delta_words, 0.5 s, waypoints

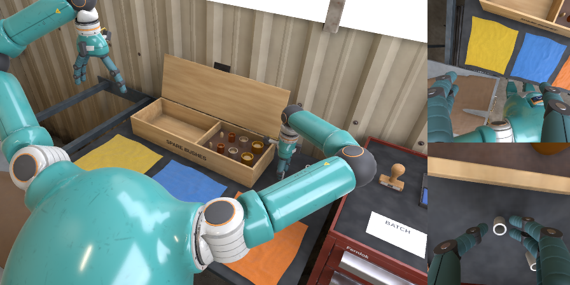R 258 756 799, 0 100 0, 38 0 92, 33, tips 0 -26 146, 12 25 146, -12 24 147. L -318 428 811, 0 100 0, 93 0 -36, 126, tips 0 75 145, 12 -74 147, -12 -74 147. Base. Camera 789, 1 62 78, 100 -2 0

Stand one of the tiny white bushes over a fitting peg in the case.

R down 2 tipaway 0 close 11t500506500i500495500m500495500 L right 0 B500500500
